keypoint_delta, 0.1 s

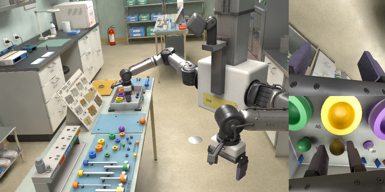R -182 822 1788, 0 100 0, -16 0 99, 38. L 218 600 718, 0 100 0, -63 0 78, 94. Base. Camera 864, -3 42 91, 100 8 0

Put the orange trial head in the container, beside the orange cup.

R509468477500501483498501515 L500500500 B500500500
